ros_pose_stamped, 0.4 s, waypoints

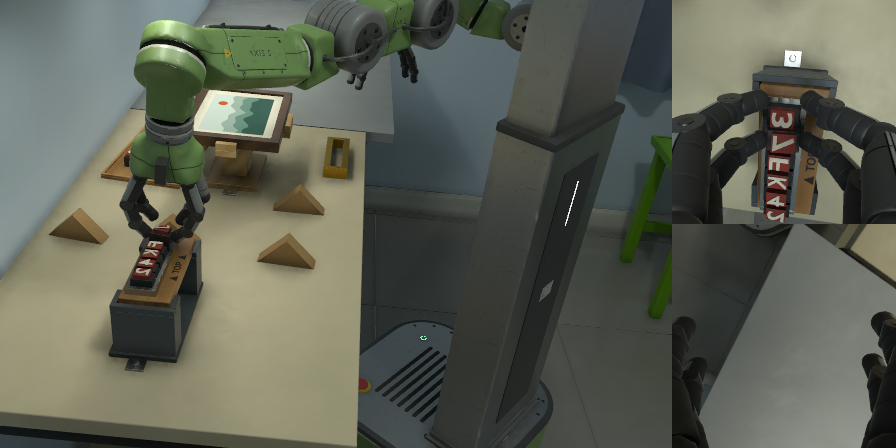R 365 -110 96, 0 0 -100, 34 94 -1, 126, tips 18 -74 147, 18 74 147, -18 74 147, -18 -74 147. L 131 677 127, 17 -4 -98, -74 -66 -10, 23, tips 18 19 147, 18 -20 147, -18 -20 147, -18 20 147. Base. Camera -592 1201 672, 54 -67 -52, -74 -66 9
right_pose: {position: {x: 0.3646, y: -0.1100, z: 0.0964}, orientation: {x: -0.171, y: -0.985, z: 0.003, w: 0.001}}
right_gripper: {position: 0.1261}
right_thumb: {thumb_x: 0.0184, thumb_y: -0.0738, thumb_z: 0.1467}
right_index: {index_x: 0.0184, index_y: 0.0737, index_z: 0.1467}
right_middle: {middle_x: -0.0184, middle_y: 0.0737, middle_z: 0.1467}
right_ring: {ring_x: -0.0184, ring_y: -0.0737, ring_z: 0.1467}
left_pose: {position: {x: 0.1310, y: 0.6773, z: 0.1271}, orientation: {x: -0.907, y: 0.411, z: -0.087, w: 0.016}}
left_gripper: {position: 0.0228}
left_thumb: {thumb_x: 0.0184, thumb_y: 0.0193, thumb_z: 0.1468}
left_index: {index_x: 0.0184, index_y: -0.0195, index_z: 0.1466}
left_middle: {middle_x: -0.0184, middle_y: -0.0202, middle_z: 0.1467}
left_ring: {ring_x: -0.0184, ring_y: 0.0199, ring_z: 0.1467}
base: {forward: 0.0000, left: 0.0000, turn_left: 0.000}

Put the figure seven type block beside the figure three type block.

right_pose: {position: {x: 0.3648, y: -0.1101, z: 0.0963}, orientation: {x: -0.171, y: -0.985, z: 0.003, w: 0.001}}
left_pose: {position: {x: 0.1306, y: 0.6835, z: 0.1222}, orientation: {x: -0.907, y: 0.400, z: -0.122, w: -0.048}}
left_gripper: {position: 0.0226}
left_thumb: {thumb_x: 0.0184, thumb_y: 0.0199, thumb_z: 0.1466}
left_index: {index_x: 0.0184, index_y: -0.0193, index_z: 0.1467}
left_middle: {middle_x: -0.0184, middle_y: -0.0123, middle_z: 0.1446}
left_ring: {ring_x: -0.0184, ring_y: 0.0135, ring_z: 0.1447}
